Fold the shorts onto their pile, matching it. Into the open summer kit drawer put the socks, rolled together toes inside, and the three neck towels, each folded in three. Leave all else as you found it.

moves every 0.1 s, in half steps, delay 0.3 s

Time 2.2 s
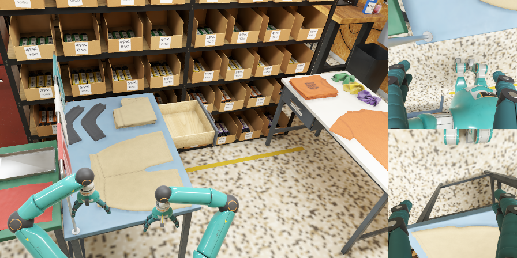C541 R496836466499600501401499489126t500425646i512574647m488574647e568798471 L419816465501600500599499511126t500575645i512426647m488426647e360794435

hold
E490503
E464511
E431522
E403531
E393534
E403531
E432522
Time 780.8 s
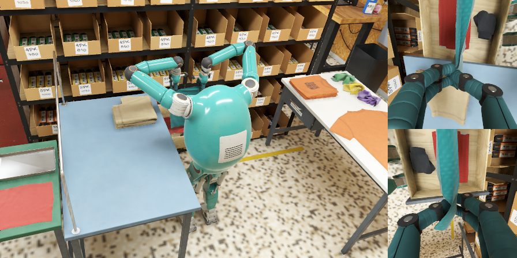C541 R542817725491598518468480593000t500490642i512502644m488505645e614742744 L498811710496598521532521408000t500506643i512496644m488495645e439756656

hold
hold
hold
hold
hold
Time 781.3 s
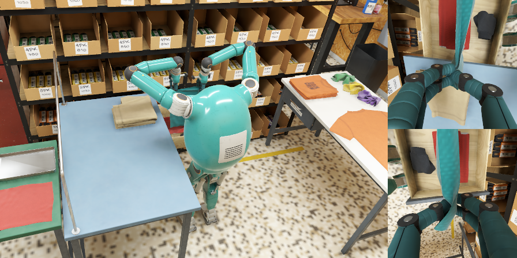C541 R542817725491598518468480593000t500490642i512502644m488505645e614742744 L498811710496598521532521408000t500506643i512496644m488495645e439756656

hold
hold
hold
hold
hold
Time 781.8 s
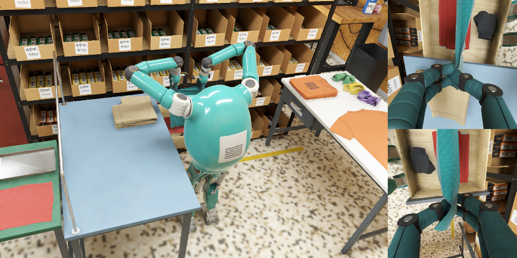C541 R542817725491598518468480593000t500490642i512502644m488505645e614742744 L498811710496598521532521408000t500506643i512496644m488495645e439756656

hold
hold
hold
hold
hold
hold
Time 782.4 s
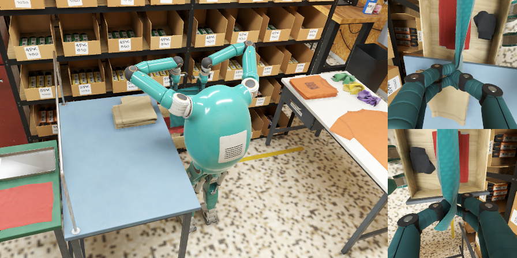C541 R542817725491598519468480593000t500490642i512502644m488505645e614742744 L498811710496598521532521408000t500506643i512496644m488495645e439756656

hold
R494510513 L494510513
R487522527502500501500 L487520525
R486528533 L485526530
R486526533502498501500 L485524530502500501500
R486526531504498502500 L487522529
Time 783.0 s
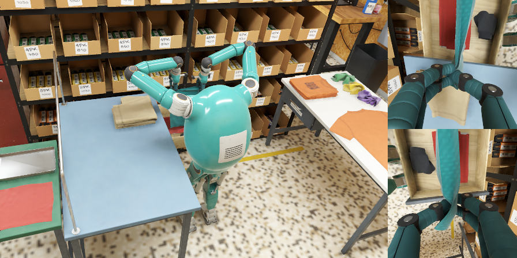C541 R541818726491598519468479593000t500490642i512502644m488505645e613744745 L498812711496598521532521408000t500506643i512496644m488495645e439757657

R486524531 L487524529504500502500
R488524532504500502500 L489524530504500502500
R492526534505500503500 L490524533505500503500
R494526535505500503500e496510503 L492524534505500503500
R492526534505500503500 L493524532506500501500
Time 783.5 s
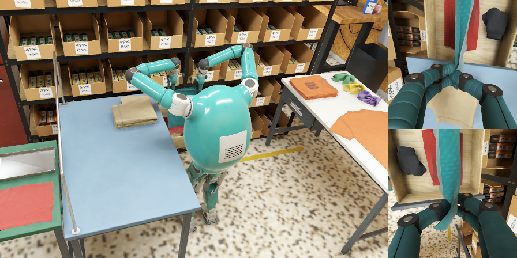C541 R537825735490597521468477592000t500490642i512502644m488505645e612749747 L494819720495597522532523408000t500506643i512496644m488495645e439762660

R491526531506500501500 L494526530506502501500e504510511
R494528530506500501500 L492528529507502504500
R494530530505500503500 L492530529507500504500
R494528530507500504500 L494530530508500502500
R495530529507500504500 L495530529506500501500
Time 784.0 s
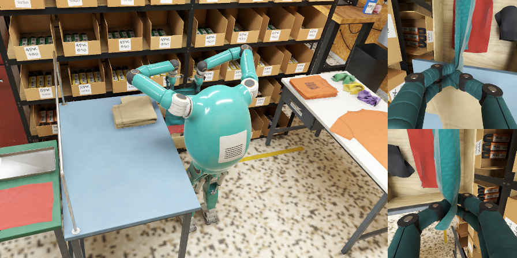C541 R535833744489596526468472591000t500490642i512502644m488505645e610754748 L492826729494596527531527409000t500506643i512496644m488495645e441766663

R493530528507500504500 L493532528505500503500
R493532528505500503500 L493530528507500504500
R495530529506500501500 L493532528507500504500
R495530529508500502500 L493532528508500502500
R493532528507500504500e493516501 L493532528508500502500
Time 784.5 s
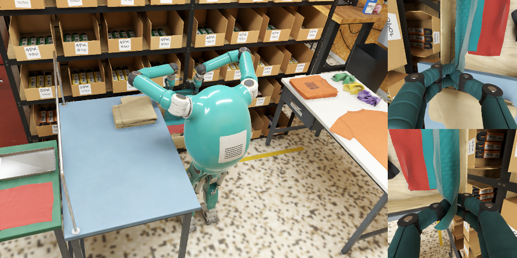C541 R534840752486594531469466589000t500490642i512502644m488505645e610758749 L490833736492594532531533411000t500506643i512496644m488495645e442770665

R495532529507500504500 L494532526508500502500
R495530529509500504500 L495532527509500504500
R495534527510500503500 L495534527509502504500
R493532528510500503500 L493532528510500503500
R493530528509500504500 L494532526510500503500
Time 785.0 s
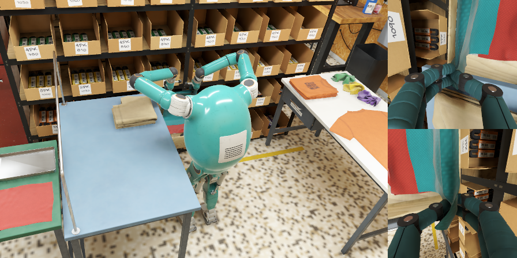C541 R532849761484591537470459586000t500490642i512502644m488505645e608765750 L488843745489592539530540413000t500506643i512496644m488495645e444777668

R495530524509500504500 L495530524510500503500
R496520516 L496518516
hold
L500500500
hold
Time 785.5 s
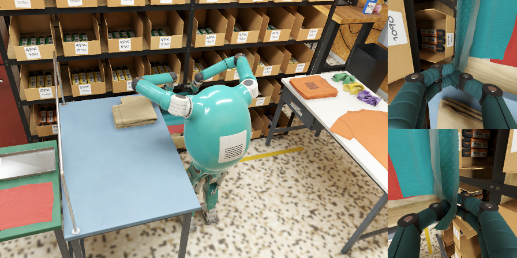C541 R530857767482588544471452583000t500490642i512502644m488505645e606770750 L487850751487588545529547417000t500506643i512497644m488495645e446782670

hold
hold
hold
hold
hold
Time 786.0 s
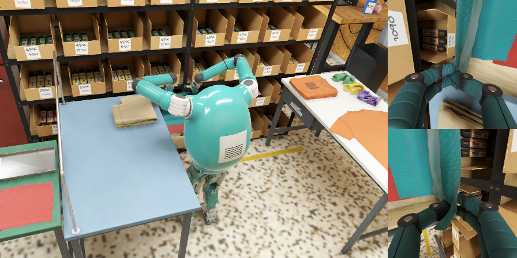C541 R530858768481587545471452583000t500490642i512502644m488505645e606771750 L487851752487588546529548417000t500506643i512497644m488495645e446783670

hold
hold
hold
hold
hold
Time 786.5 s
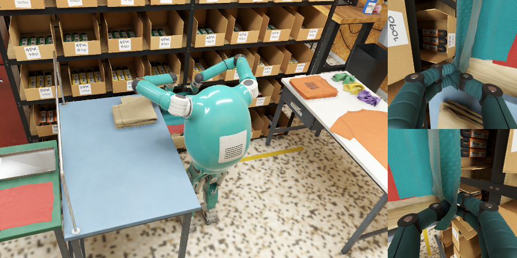C541 R530858768481587545471452583000t500490642i512502644m488505645e606771750 L487851752487588546529548417000t500506643i512497644m488495645e446783670

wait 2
R503490490498500499500 L502490492498500499500
R505480482496500498500 L503480481496500500500e494478495
R506474479495500497500 L505474478496500500500
R507476477495500497500 L505476478495500497500
R505476478495500497500 L505478478493500496500
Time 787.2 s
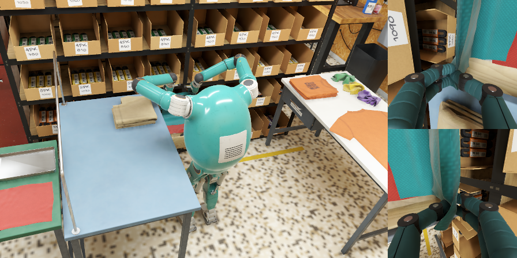C541 R530856767482588544471452583000t500490642i512502644m488505645e607769750 L487850751487588545529547417000t500506643i512497644m488495645e446781669

R502476479495500497500e501476498 L504474479494500499500
R505476478495500497500e501476498 L504474479494500499500
R506476479493500496500e503480499 L505476478495500497500
R506476479493500496500e505482498 L505476478495500497500
R505476478495500497500e504482497 L504476479494500499500
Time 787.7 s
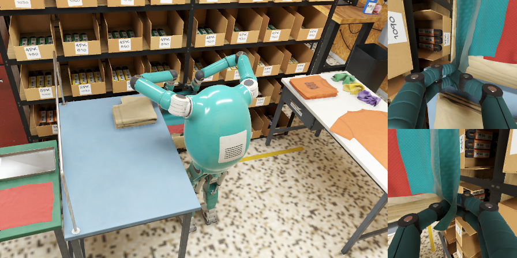C541 R531850761483590540470457585000t500490642i512502644m488505645e608764750 L488843745488591541530542414000t500506643i512497644m488495645e444776667

R504474479495502497500 L504474479494500499500
R505478480495502497500 L504476479494500499500
R504474479494500499500 L503474481495500497500
R504474479494500499500 L503476481495500497500
R505476480495500497500 L504474479494500499500
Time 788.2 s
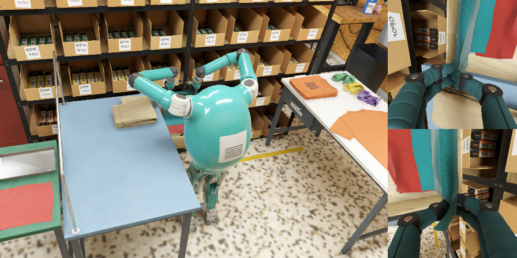C541 R533843755486593535470463588000t500490642i512502644m488505645e609759749 L489837739490593536530537412000t500506643i512497644m488495645e442772665

R505476480495500497500 L505474480494500499500
R504474479495500497500 L503476481495500497500
R504474479495500497500 L503476481495500497500
R504474479495500497500 L503474481494500499500
R505474480494500499500 L504474479494500499500
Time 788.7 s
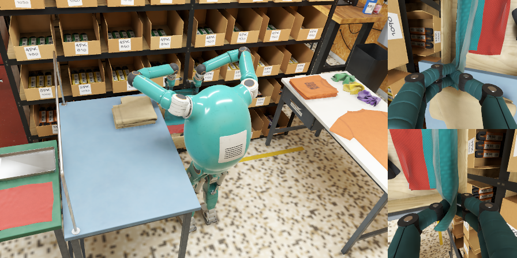C541 R534836749487595530469467589000t500490642i512502644m488505645e610755748 L490830733492595531531532411000t500506643i512497644m488495645e441768663

R505476480494500499500 L505476480495500497500
R505476480495500497500 L505474480495500497500
R505476480495500497500e501478494 L505474482494500499500
R505474480 L505476482e501478494
R506476479496500498500 L505476480496500498500e499478493
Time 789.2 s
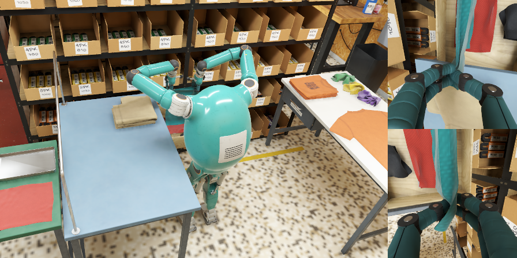C541 R535830744488596525469472591000t500490642i512502644m488505645e611752747 L491824728493596527531528409000t500506643i512497644m488495645e440765662

R506476479495500497500 L505476480495500497500
R508486475 L507484477
R508486475 L508486475
R510494471498500499500 L509494469498500499500
R512496468 L512496468
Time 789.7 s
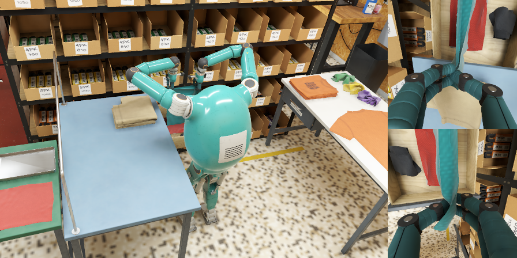C541 R537823737491597521468477592000t500490642i512502644m488505645e612747746 L493817722495597523531523408000t500506643i512497644m488495645e440759660

R512498468 L511498470
R511498470 L510496471
R511496470498500499500 L511496470498500499500
R511496470 L511496470
R511496470 L511498470
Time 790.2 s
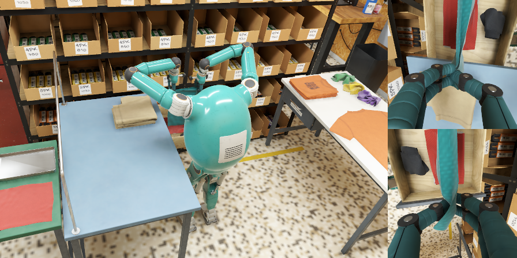C541 R540822729491597520468478592000t500490642i512502644m488505645e612745745 L496815714495597522532522408000t500506643i512497644m488495645e438758657

R510498471 L510498471
R506498483 L505498480
hold
R500500500498500499500 L500500500497500501500
hold
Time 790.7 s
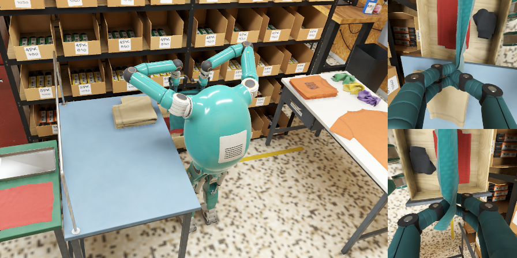C541 R542821721491598520468478592000t500490642i512502644m488505645e611744745 L498814706496598522532522408000t500506643i512497644m488495645e437757655

hold
hold
hold
hold
hold
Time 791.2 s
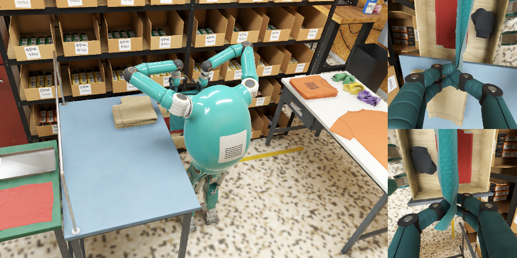C541 R542821721491598519468479592000t500490642i512502644m488505645e611744745 L498814706495598520532521407000t500506643i512497644m488495645e437757655

hold
hold
hold
hold
hold
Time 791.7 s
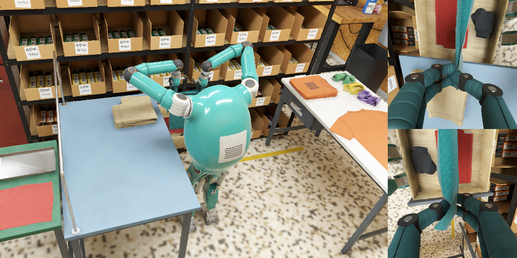C541 R542821721491598519468479592000t500490642i512502644m488505645e611744745 L498814706495598520532521407000t500506643i512497644m488495645e437757655

hold
hold
hold
hold
hold
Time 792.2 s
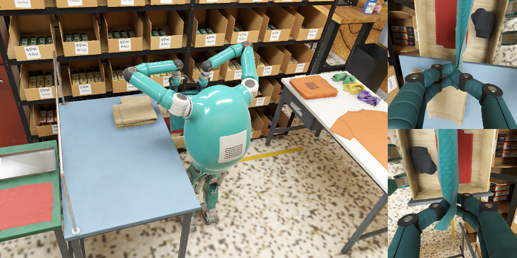C541 R542821721491598519468479592000t500490642i512502644m488505645e611744745 L499814706495598520532521407000t500506643i512497644m488495645e437757655

hold
hold
hold
hold
hold
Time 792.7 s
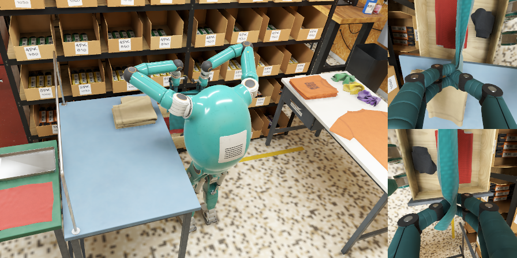C541 R542821721491598519468479592000t500490642i512502644m488505645e611744745 L499814706495598520532521407000t500506643i512497644m488495645e437757655

hold
hold
hold
hold
hold
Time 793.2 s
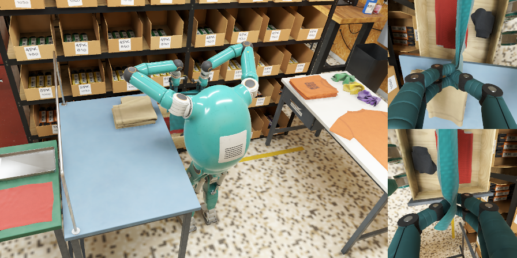C541 R542821721491598519468479592000t500490642i512502644m488505645e611744745 L499814706495598520532521407000t500506643i512497644m488495645e437757655

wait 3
R500502500 L499502502
R496512507501500503500 L496512507503500499500
R495522515 L495522513
R493526519502500501500 L494526517502500501500
R493526519504498502500e496510503 L495524518502500501500
R495526518 L495524518504500502500
R495524518504500502500 L495524518
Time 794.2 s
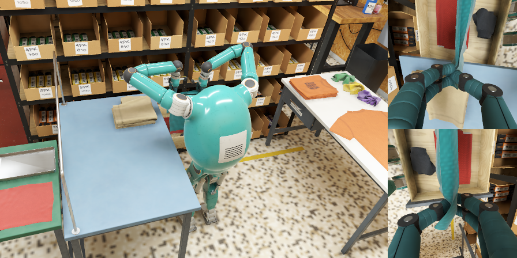C541 R542824723490598520468478592000t500490642i512502644m488505645e610747746 L498817708495598521532522408000t500506643i512497644m488495645e437760656

R496526521 L495526518503500499500
R496524521504500502500 L495524520504500500500
R495524520504500502500 L495524520
R495524520504500502500 L495524518504500502500
R495524522504500502500 L496524521505500503500
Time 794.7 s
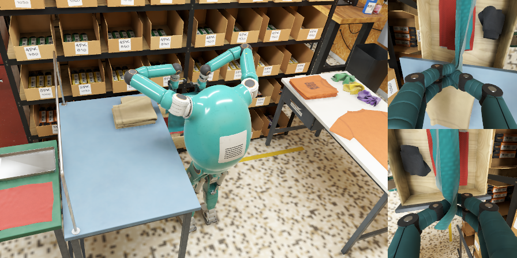C541 R540831729489597522468476592000t500490642i512502644m488505645e610751747 L497824713495597524532524408000t500506643i512497644m488495645e438764657

R495522522505500503500 L495522522505500503500
R495522522505500503500 L495522522505500503500
R495522524506500501500 L494524521506500501500
R495524524506500501500 L495524522506500501500e504510506
R495524522505500503500 L495522522505500503500
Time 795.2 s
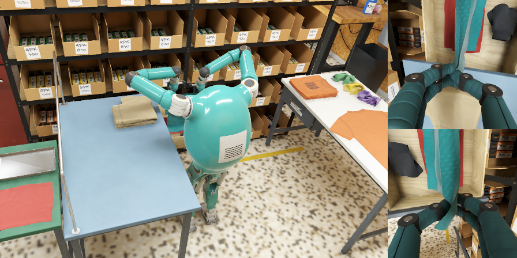C541 R539837734487596526469471590000t500490642i512502644m488505645e610755748 L495830719493596528531528409000t500506643i512497644m488495645e439768660

R495522522505500503500 L495522522505500503500
R495522522505500503500 L495524522506502501500
R495522522505500503500 L494524521506502501500
R495522522505500503500 L494522521505500503500
R495522522506500501500e493510501 L495522522505500503500
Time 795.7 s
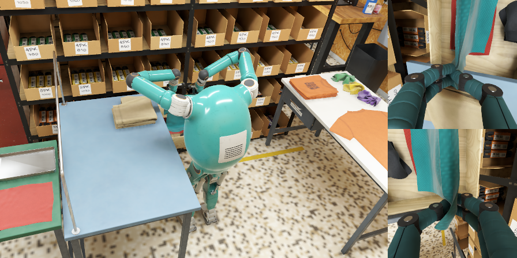C541 R537843741486594531469466589000t500490642i512502644m488505645e609760749 L494837725492594532531533411000t500506643i512497644m488495645e440772662

R495522524506500501500e492510503 L495524522505500503500
R493522523505500503500e495512502 L494522521506500501500
R494524521505500503500 L493522523506500501500
R493518523507500504500 L495518524507500504500
R495524522505500503500 L494524521505500503500
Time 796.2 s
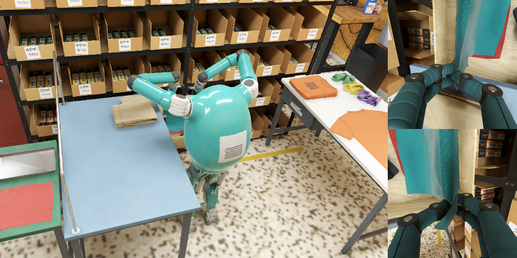C541 R536849747485592535470462587000t500490642i512502644m488505645e608762749 L493842731490593537530538412000t500506643i512497644m488495645e441775664

R495522524505500503500 L495522522506500501500
R495520524506500501500 L495522524506500501500
R495522524506500501500 L494522521505500503500
R494522521505500503500 L494522521505500503500
R495522524505500503500 L495522524507500504500
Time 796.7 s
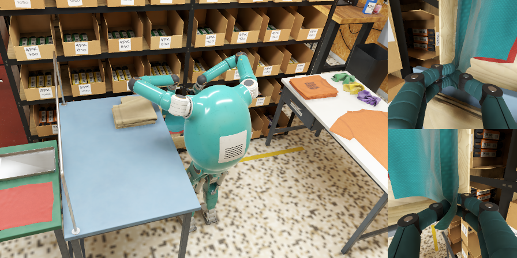C541 R534855754483590541471456585000t500490642i512502644m488505645e607768750 L491849738489590542530543415000t500506643i512497644m488495645e442781666

R495520522505500503500 L494520521505500503500
R497512514 L496514512
L498504504503502499500
hold
hold
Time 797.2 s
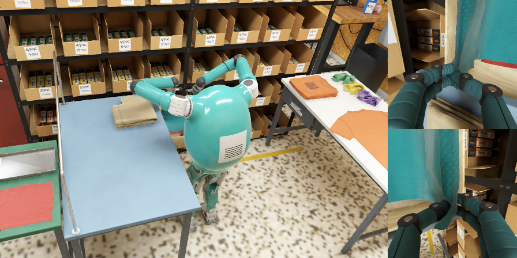C541 R533861760481587545472452583000t500490642i512502644m488505645e606772750 L489855744487588546529548417000t500506643i512497644m488495645e444785667

hold
hold
hold
R500502500 L502502501
R504510506502500501500 L504510506502498501500e506502510
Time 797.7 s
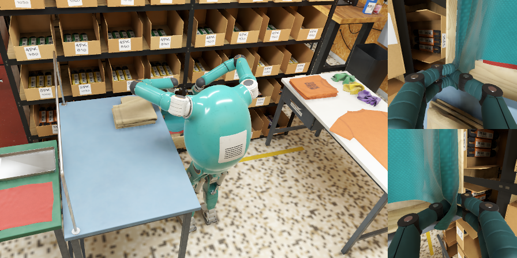C541 R533861760481587545472451583000t500490642i512502644m488505645e606772750 L489855744487587547528549417000t500506643i512497644m488495645e444785667

R508518511504500500500 L508522511504498502500e512510513
R512522513506500501500 L511526514505500503500
R510518512506500501500 L512526513505500503500
R510522507505500503500e502512501 L511528505505500503500
R508522502505500503500 L509526500507500504500
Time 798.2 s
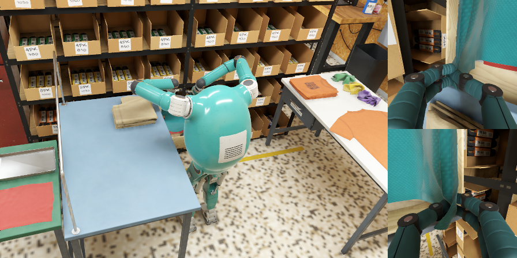C541 R534864762481586547472450582000t500490642i512502644m488505645e607775750 L491858746486587548529550418000t500506643i512497644m488495645e446787669

R506522496506498501500 L507528495507500504500
R506522492506500501500 L507526490506502501500
R506524487505500503500 L507528486506502501500
R505522485505500503500 L506526483505500503500i500515493
R506520483505500503500 L508524479504500502500
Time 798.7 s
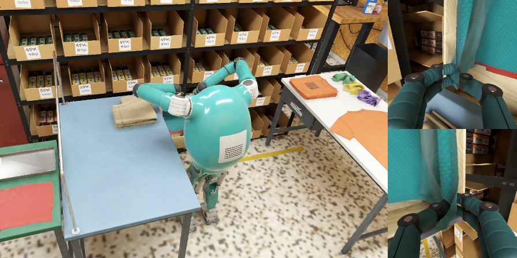C541 R536869763480583551472445579000t500490642i512502644m488505645e607779750 L493865746484583553527555421000t500506643i512497644m488495645e448794669

R505520480504500502500 L506522479504500502500
R505520480504500500500 L505522478504500502500e500514491
R504520479504500500500 L507522477504500502500e500514491
R505518480505500503500 L507520477506500501500e498518490
R506520479504500502500 L505522476
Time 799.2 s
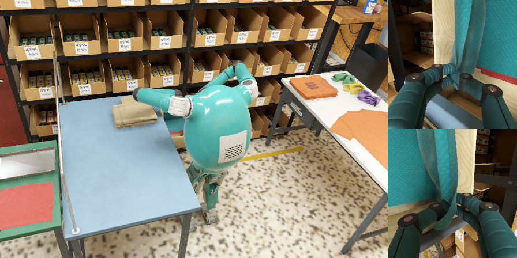C541 R537875758478581555473441576000t500490642i512502644m488505645e606786750 L495872741483581556526559424000t500506644i512497644m488496645e448799667

R505518480504500502500 L505520478504500502500
R505516480504500502500 L505520478505500503500
R506520479504500500500e489520495 L507522477
R504520479506500501500e487518494 L507522477504500502500
R504518479505500503500 L507522477504500502500
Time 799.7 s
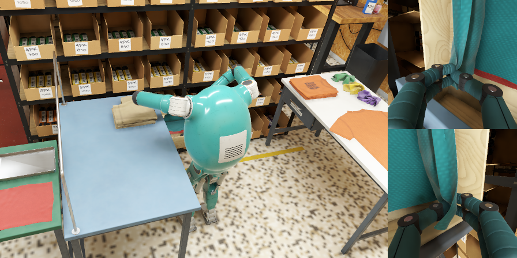C541 R539880754477578558474438574000t500490642i512502644m488504645e606791749 L496876736482578559526562426000t500506644i512497644m488496645e447803664

R506518479504500502500 L505522476504500500500
R506518479 L505520476504500500500
R506516479502500501500 L505518476504500502500
R505516478504500502500 L507518477
R505516476 L508520475502500501500
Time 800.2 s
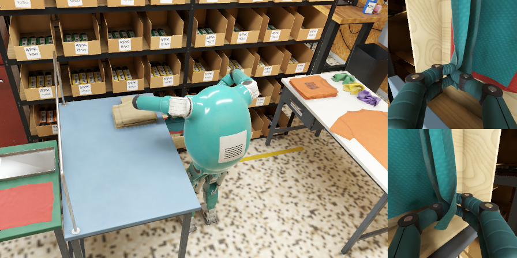C541 R540885748476576561475435571000t500490642i512502644m488504645e604797747 L498882730481576562525565428000t500506644i512497644m488496645e448809661

R506516479502500501500 L508518475e502516492
R506514479502500501500e490518493 L508518475502500501500e502514492
R507516477504500502500e488518492 L507518477504502502500e503516490
R506514479 L507518477e504516488
R506516479503500499500m500482491 L508520475502500501500
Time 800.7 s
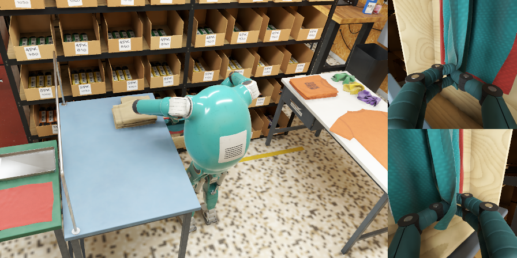C541 R542890741476574563476433570000t500490642i512502644m488504645e602804745 L500888722480574564525567430000t500506644i512497644m488496645e448815657

R506516479 L508518475
R507516477502500501500 L505518476503500499500
R505514476 L505516476
R508512475502500501500i500485492 L507514472502500501500
R507508477 L509512473
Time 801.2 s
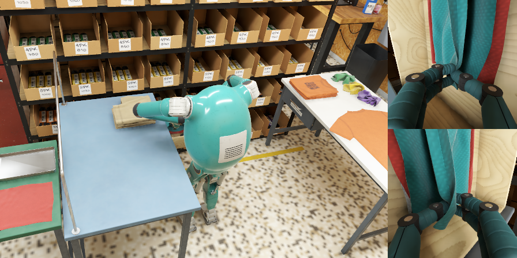C541 R544894735475573564476431568000t500490642i512502644m488504646e600809742 L502893716480573566524569431000t500506644i512497644m488496645e449820653

R505506485 L505508485
hold
hold
hold
hold
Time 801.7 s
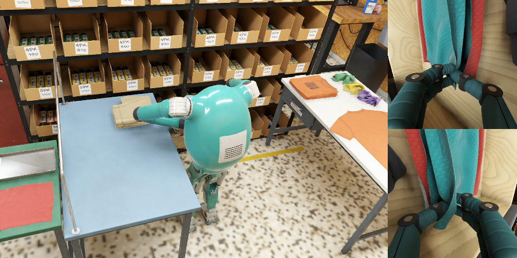C541 R545896730475572565476430568000t500490642i512502644m488504646e600813740 L503896710480572567524570432000t500506644i512497644m488496645e450823651

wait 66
R501498498 L503500495e500496504
R502498496 L503500490
R503500495 L503500490
R503500495 L503502490
hold
L501500498
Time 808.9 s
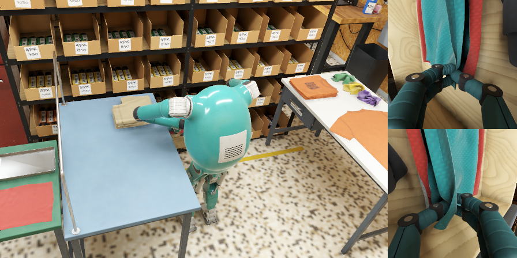C541 R545896730475572565476430568000t500490642i512502644m488504646e600813740 L504896709480572567524570432000t500506644i512497644m488496645e450823651

R500500500
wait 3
R501500498498500499500m500483491 Li500514493
R501498498t500511495i500493496m500491494 L501498498498500499500t500488493i500506496m500507496
Rt500498500i500507500m500505499 Lt500503499i500493500m500494500
R501498498498500499500t500490503i500516502m500514501 L500496500t500513502i500485503m500486502
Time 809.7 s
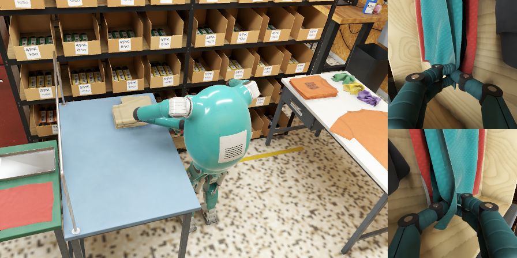C541 R546896729475572565476431568000t500490642i512502644m488504646e600814740 L504896708480572567524570432000t500506644i512497644m488496645e450823651

R499498497t500488503i500517502m500515501 Lt500515502i500484503m500485502
Ri500514502 L499498497498500499500
R501498498498502499500t500496501i500506501m500506500 L499498497t500505501i500495501m500495501
R501496498i500501500m500501500e495494502
hold
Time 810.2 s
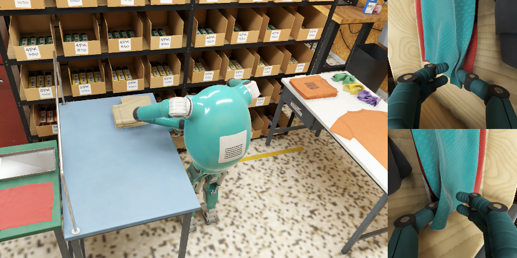C541 R546895729475573564476432569021t500480645i512518646m488518646e600813740 L504895708480573566524568431020t500520645i512482647m488482646e450823650

Ri500499500
hold
hold
hold
hold
hold
